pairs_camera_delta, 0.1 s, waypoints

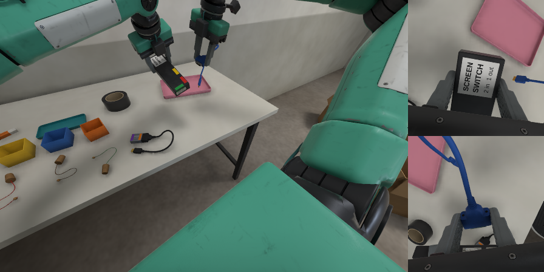R -6 -271 492, -22 55 81, 74 63 -23, 39. L -153 -252 494, -5 25 97, 79 -58 19, 55. Camera 421, 0 -68 -73

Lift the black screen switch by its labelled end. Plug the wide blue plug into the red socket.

R: position x=-13 y=-3 z=-21 rotation rx=+2.2 ry=+0.7 rz=+2.2 grip=-10 | L: position x=-7 y=-21 z=-16 rotation rx=+3.2 ry=-0.5 rz=-2.3 grip=-10
